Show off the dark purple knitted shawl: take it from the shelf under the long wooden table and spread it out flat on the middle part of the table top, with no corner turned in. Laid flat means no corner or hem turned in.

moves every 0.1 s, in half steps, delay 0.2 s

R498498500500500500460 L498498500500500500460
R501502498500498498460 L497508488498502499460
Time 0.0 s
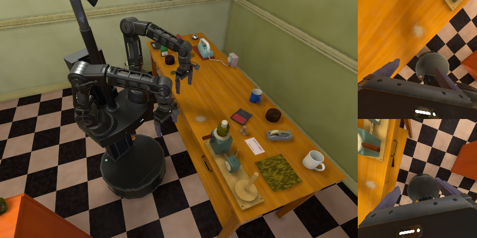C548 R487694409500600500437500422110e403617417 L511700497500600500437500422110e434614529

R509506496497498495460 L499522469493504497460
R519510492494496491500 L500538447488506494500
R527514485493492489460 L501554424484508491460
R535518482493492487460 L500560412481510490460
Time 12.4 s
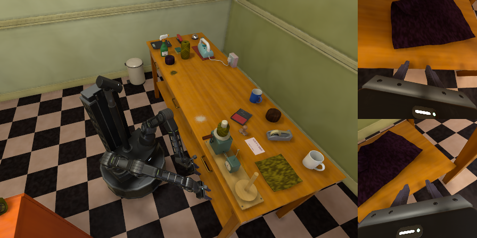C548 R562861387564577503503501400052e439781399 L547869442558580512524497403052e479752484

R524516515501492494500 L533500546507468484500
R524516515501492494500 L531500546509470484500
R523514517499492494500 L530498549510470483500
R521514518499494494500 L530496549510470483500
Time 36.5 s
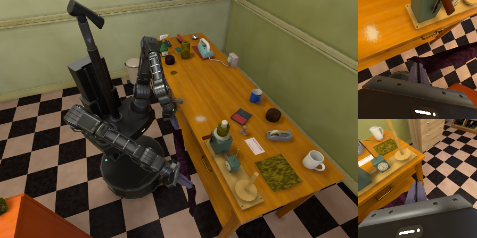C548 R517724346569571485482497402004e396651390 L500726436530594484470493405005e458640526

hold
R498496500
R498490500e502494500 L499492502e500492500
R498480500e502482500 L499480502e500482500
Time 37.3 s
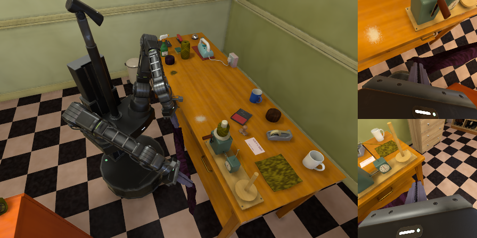C548 R516716346569571485482497402004e396645390 L500718436530594484470493405005e458634526

R499452502e500458502 L499454502e500460500
R498458500e502460500 L498458500e502460500
R498458500e502460500 L500460500e502460500
R498460500e502460500 L498462500e500460498
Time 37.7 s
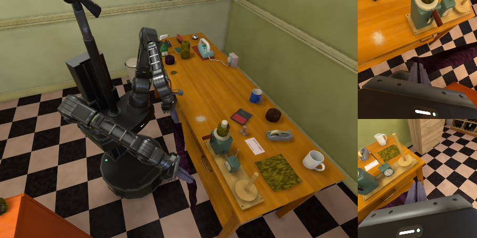C548 R516706346569571485482497402004e396636391 L500708436530594484470493405005e458625526

R499460502e502460500 L499460502e500460498
R499458502e502460500 L499458502e500460500
R498458500e502460500 L498458500e500460500
R498456500e502460500 L498458500e500460500
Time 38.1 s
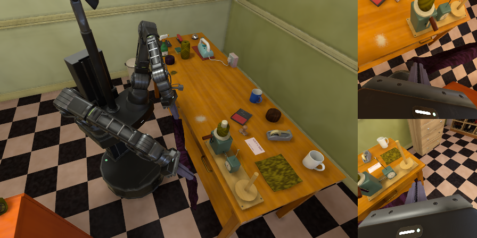C548 R516697346569571485482497402004e396627391 L500699436530594484470493405005e458616526

R498456500e502460500 L498458500e500460500
R498458500e502460500 L499458502e500460500
R499460502e502460500 L499460502e500460500
R499462502e502462500 L499462502e500460500
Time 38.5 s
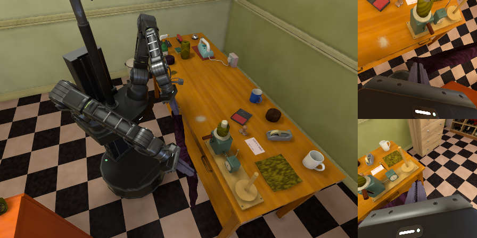C548 R516689346569571485482497402004e396618391 L500691436530594484470493405005e458607526

R498468500e503464497 L498468500e501460498
R498480500e503472497 L498480500e501470496
hold
hold
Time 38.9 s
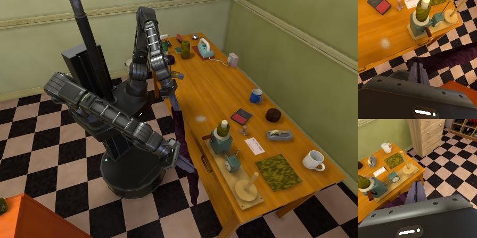C548 R516683346569571485482497402004e396610390 L500685436530594484470493405005e458599526

hold
hold
hold
hold
hold
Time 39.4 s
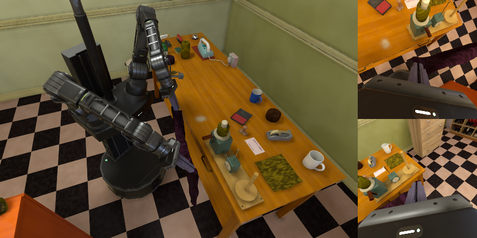C548 R516683346569571485482497402004e396610390 L500685436530594484470493405005e458599526

hold
hold
hold
hold
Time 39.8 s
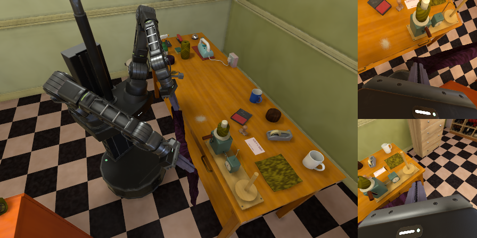C548 R516683346569571485482497402004e396610390 L500685436530594484470493405005e458599526

hold
hold
hold
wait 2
R496488507500502498500 L504488509499502496500
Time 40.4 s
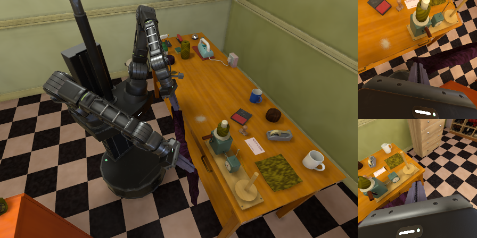C548 R516683346569571485482497402004e396610390 L500685436530594484470493405005e458599526

R493478516499502496500 L510478518496504493500
R490466527499500494500 L513466530496508491500
R486458536500500492500 L520458541497508488500
R484448547500498490500 L524450552496508484500
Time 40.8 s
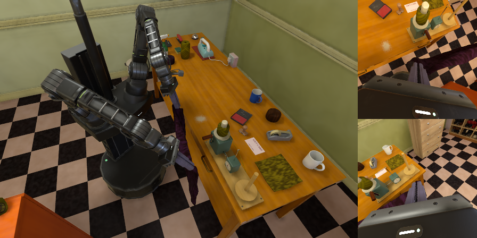C548 R515678350571568484481497402004e393608392 L503679440534592480465493406005e456600532

R483442557499498488500 L527442562494508481500
R480436574500496484500 L530436577493506477500e465542595
R478432589500492484500 L532432591493504477500
R478434600500490484500 L529434598493500477500
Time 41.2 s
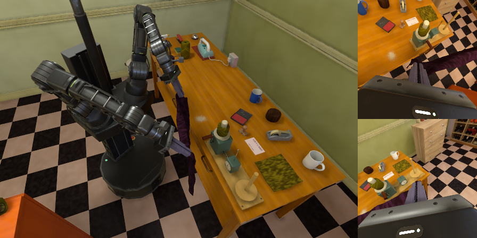C548 R512667361578561486483499401004e382602399 L509668453545586474460493408005e449607550

R482438607500490484500 L524438603495496477500
R485444610500488484500 L521442608495492479500
R486448614500486484500 L520448610495490479500e447578562
R490454617503484485500 L516454613497486480500e437572546
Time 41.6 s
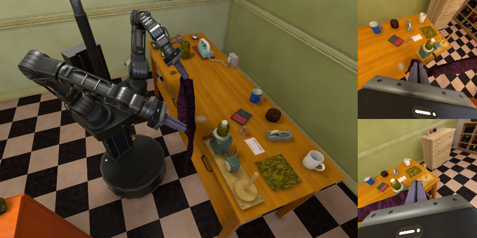C548 R508654384586551492490500400004e369599408 L515655475559575470461494408005e437622569

R495458620503482485500 L515458616498482482500e417558523
R497464620501482485500 L513462618498478484500e400546503
R500468623501480487500 L509466619498476484500e406544495
R506472624503480487500 L508470621500474484500e417540488
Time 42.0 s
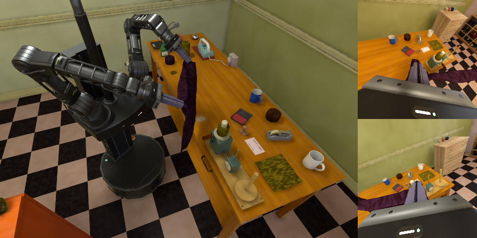C548 R506644414591540504504501400004e362598414 L518645504573564478474496404005e420636575

R511474627503480487500 L508476621501472485500e420528475
R515480626502480489500 L510482623501470487500
R519482625502480489500 L508486623504468489500
R527486625504480489500 L508488623504466489500
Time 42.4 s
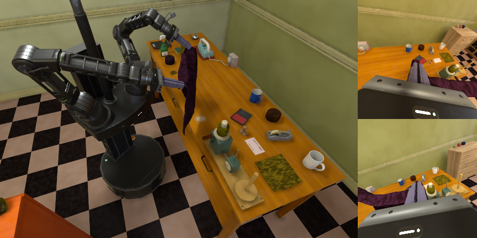C548 R509640440593532518519501402004e364598413 L520640532583556494494498400005e403645572

R531490626504480489500e563492506 L508492623504466489500e467508481
R537494625504480489500e573494516 L510496621502466491500e476502483
R544496625502480489500e583498520 L511500619503464493500e481488480
R549504614504482491500e591504520 L512504614505464495500e487478480
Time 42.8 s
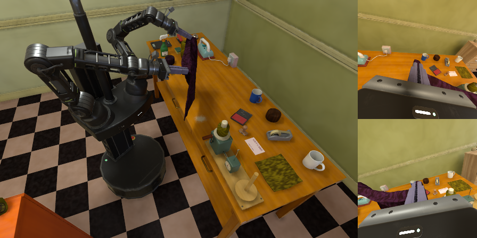C548 R517638468591525532533501406004e377597415 L523639559585550516518499402005e395648568

R554506609504482491500e598510522 L515508607505464495500e496470482
R561510603504482491500e602518525 L517510601503466495500e505464485
R568512597503484493500e605528527 L518512594501466498500e514458489
R575516591503486493500e606538531 L520516586502468500500e525454492
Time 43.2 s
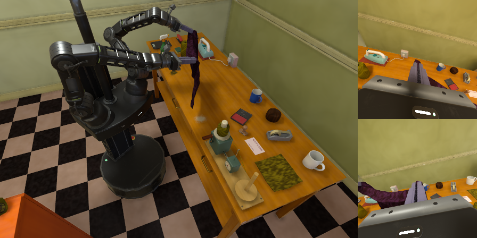C548 R528640489588519543543501410004e398599421 L526641580581547536540501408005e394642565

R579518582505488495500 L524518579502470500500e534452494
R578518570503490495500 L525518564502474500500e538456497
R575518557503494495500 L524518550502478500500e539462501
R566514544503496495500 L523514538500482500500
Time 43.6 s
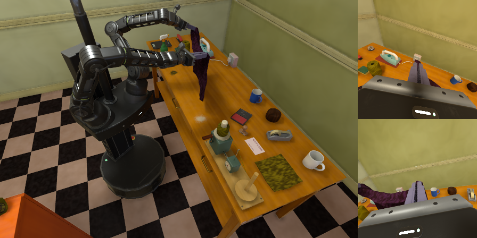C548 R547645510585515551552500414004e420608429 L531646600570547554560501420005e400633564

R560512535501496498500 L521514530500486500500
R551510525 L518512523500488500500
R541510517501498498500 L514508515500492500500
R531506511 L509504510500494500500
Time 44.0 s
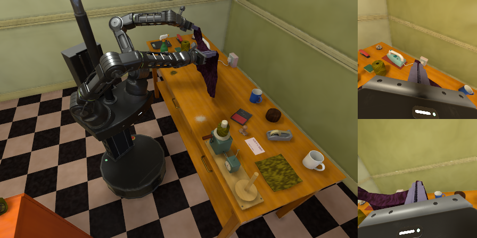C548 R560648518584514553554500416004e433619436 L536649607564547560568501427005e408627564

R522502507 L505504505500496500500
R511500502 L502502501500496500500
hold
hold
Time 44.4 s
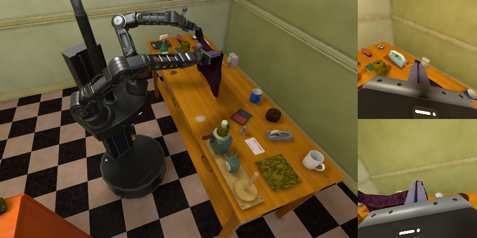C548 R564649520584513553554500416004e437624438 L538651608562548562570501429005e411625564

hold
hold
hold
hold
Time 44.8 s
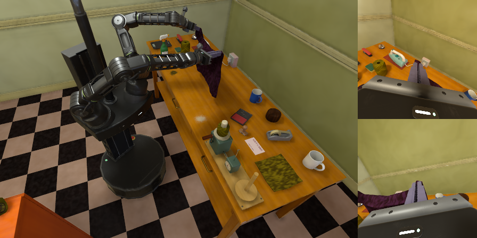C548 R564649520584513553554500416004e437624438 L538651608562548562570501429005e411625564

L495498497
hold
hold
hold
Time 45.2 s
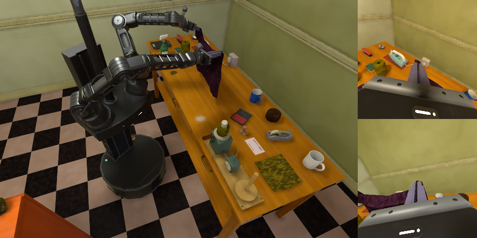C548 R564649520584513553554500416004e437624438 L537651608562548562570501429005e410625564

hold
hold
hold
hold
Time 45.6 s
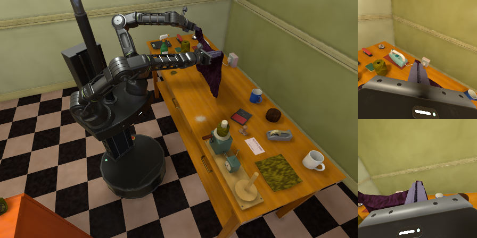C548 R564649520584513553554500416004e437624438 L537651608562548562570501429005e410625564

hold
hold
hold
hold
hold
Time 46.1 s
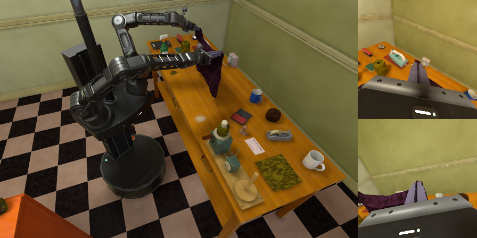C548 R564649520584513553554500416004e437624438 L537651608562548562570501429005e410625564

R451498483496496507500 L455496482501502498500
R403500463490494517500 L408496466505504495500e403552480
R369494450486492520500 L372492454506506492500
R370498452485492522500 L372494454505506495500e374564425
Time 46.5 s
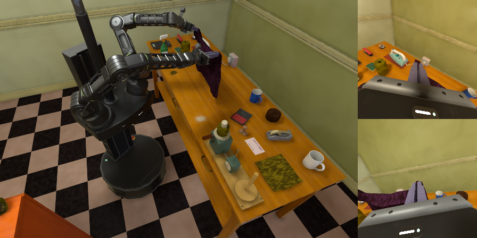C548 R554650516582519554555500417004e430616433 L528651604564545562569501427005e400630562

R419500472485494522500 L424496473503506495500e418530431
R488498494488496519500 L493494496503508495500e475494465
R581500530500502500500 L581498528504514493500
R648502552515510478500 L643504549507520488500
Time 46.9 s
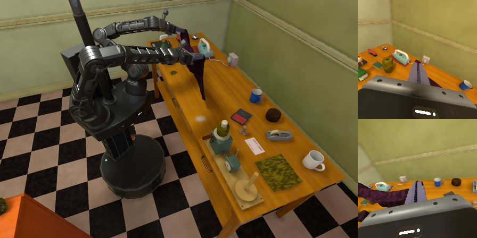C548 R537649510575536555559500419004e417606428 L512649598570540560565501424005e382638550

R664514560521516466500 L658516554509524486500
R641526549521518466500 L636526544507524488500
R582544526510512483500 L580544525501518496500
R528572504499506502500 L530572505495512505500
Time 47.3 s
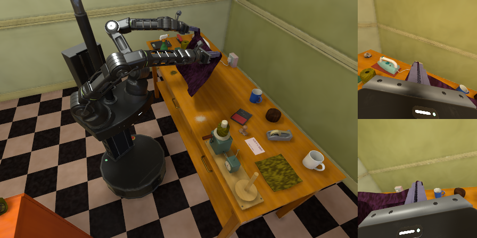C548 R572654523586515549550500413004e439628446 L545654611582532548551500414005e403634566

R501630496493502512500 L503634497494508512500
R495694497490502517500 L495694497493508514500
R486724495485500524500 L484720491488508519500
R466714485483498531500 L461714480486506526500
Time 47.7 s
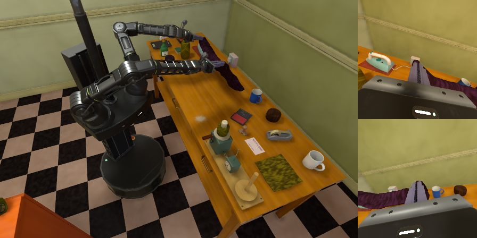C548 R573688523584526547549500413004e445640450 L546688611581541541545499411005e407645575

R429678469481498533500 L422678467486504528500
R396642459481498533500 L389640456486504528500
R378612452482500529500 L370614452487506526500e445464457
R378598452484500526500 L368598453489508523500e445454449
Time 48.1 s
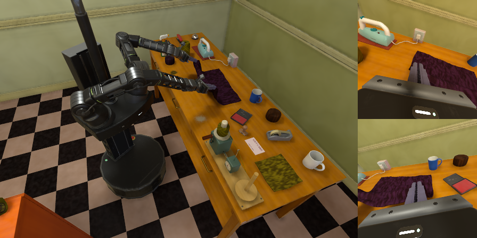C548 R556725517574551543550500414004e446643451 L528725603573560533542499409005e400657575

R390584458486500526500 L379584456490508521500e458454452
R403574463487500524500 L394574459492506520500
R423560469487500524500 L412560467493506522500
R439548477488498521500 L431548475492506520500
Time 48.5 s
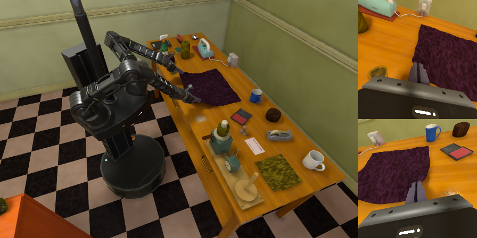C548 R532743508563568537551500414004e442635451 L503743594564572526538499408005e389650564

R459538485493500514500 L455538484495504514500
R477528491497500505500 L475528489
R489516496 L488514494
hold
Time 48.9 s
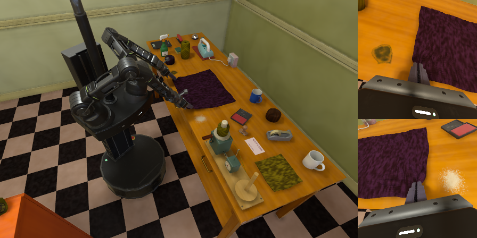C548 R525751505558574534551500414004e441634453 L494751591559577522536499407005e389645562

L498502499500502502500
hold
hold
R500498498
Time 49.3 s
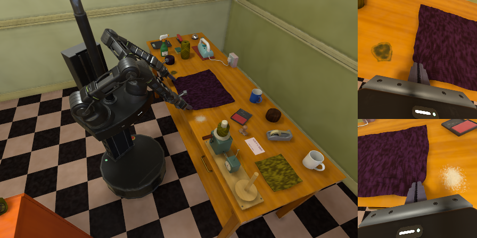C548 R525751505558574534551500414004e441634453 L494751591559577522535500406005e389646562

hold
hold
R501498498
hold
hold
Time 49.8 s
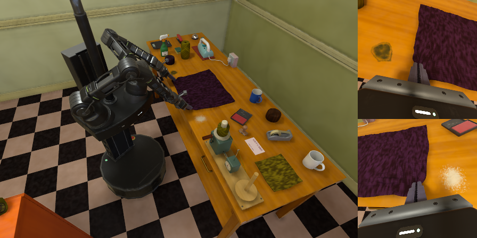C548 R525751505558574534551500414004e441634453 L494751591559577522535500406005e389646562

hold
R500500500500500500540 L500498500500500500540
R500502500500500500540 L500494500
R498500499500500500540 L500494500
R499498496500500500540
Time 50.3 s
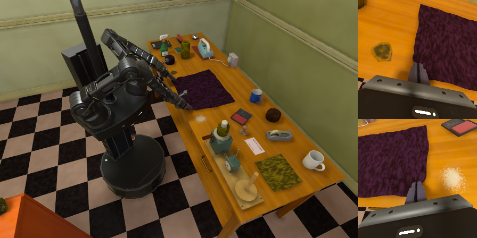C548 R525751505558574534551500414004e441635453 L494751591560577522535500406005e389645562

R501498496500500500536 L498498500
R503500493 L497498505
R505500485 L495498514
R506500474 L491498523
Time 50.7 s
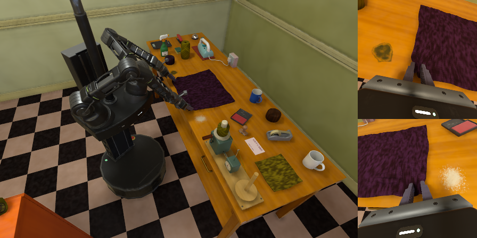C548 R525751505558574534551500414032e441635453 L494751591559577522535500406029e389644562

R510500465 L489498531
R513498458 L484498539
R516498455 L483498541
R516498455 L485496541
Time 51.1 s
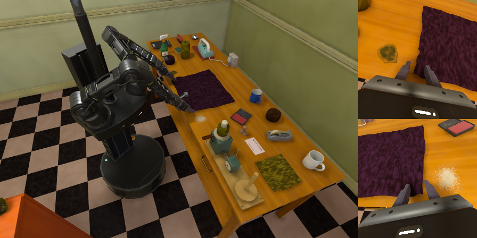C548 R527751499558574534551500414045e443635446 L492751598559577522535500406045e393639563

R514492462 L487492534
R508484472 L487482526
R500466482 L489466513
R491448490 L488448501
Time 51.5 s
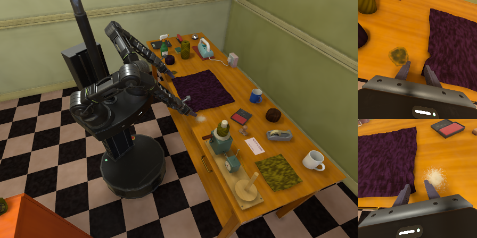C548 R530750490558574534551500414045e444634438 L488749606559577522535500406045e401631563

R484430493 L484428493
R480418492 L479416490
R477412489 L477412491e570414422
R475412489 L475410489500500500500e567428417
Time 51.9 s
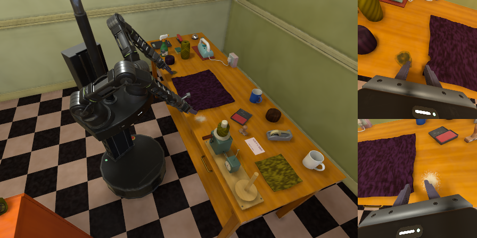C548 R527735488558574534551500414045e437624436 L485734606559578522535500406045e412613552

R475416491 L475414489e559442418
R480420492 L479422490e541460429
R484434493 L486434493e520476444
R489452496500500502500 L490448494e505486458
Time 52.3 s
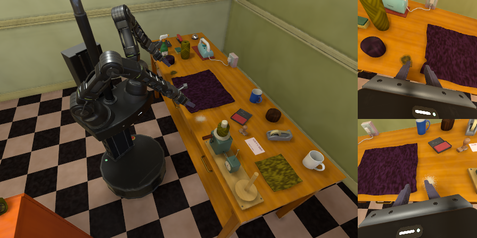C548 R523717486558574534551500414045e425612433 L480716604558578522536500407045e425600534

R496474499 L495470497e499494478
Le499500494
hold
L498498499500500500500
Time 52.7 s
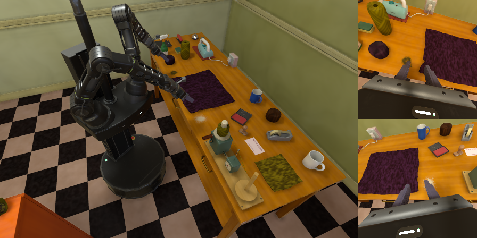C548 R521710486557575534551500414045e421609432 L479709604559578522535500406045e426598528

hold
hold
hold
L500498498
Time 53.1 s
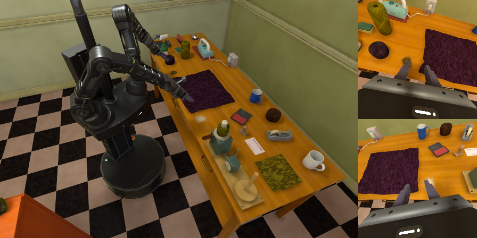C548 R521710486557575534551500414045e421609432 L478709604559578522535500406045e426598528

hold
hold
hold
hold
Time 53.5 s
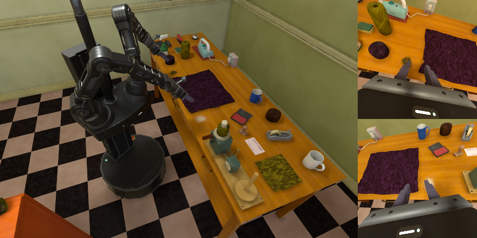C548 R521710486557575534551500414045e421609432 L479709604559578522535500406045e426598528

hold
hold
hold
hold
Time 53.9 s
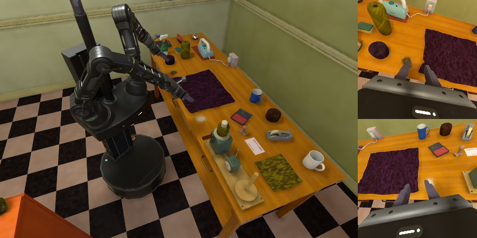C548 R521710486557575534551500414045e421609432 L479709604559578522535500406045e426598528

done
